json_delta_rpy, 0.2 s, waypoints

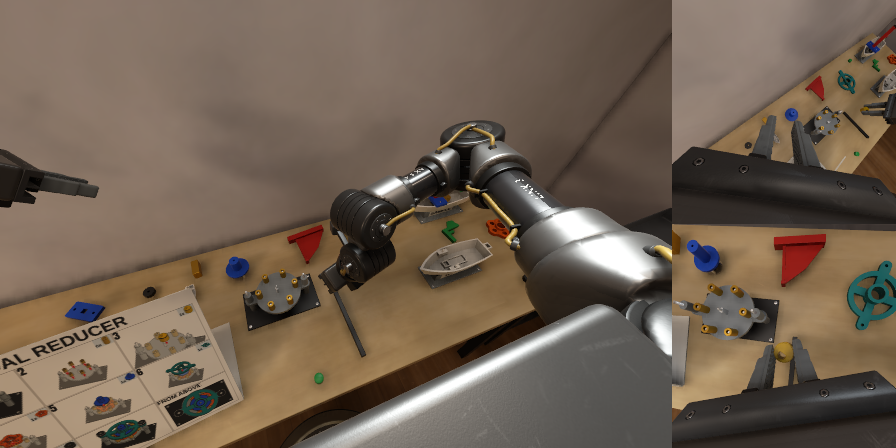R 436 -142 142, 41 14 -90, 33 -94 0, 25. L 598 252 414, 41 -49 -77, -77 -64 0, 23. Base. Camera 124 -27 711, 62 -23 -75, -35 -94 0

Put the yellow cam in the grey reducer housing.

{"right": {"position": {"x": 10.9, "y": 24.0, "z": 4.8}, "rotation": {"roll": -0.1, "pitch": 0.0, "yaw": -10.7}, "grip": 0.00}, "left": {"position": {"x": -0.1, "y": -0.1, "z": 0.5}}}
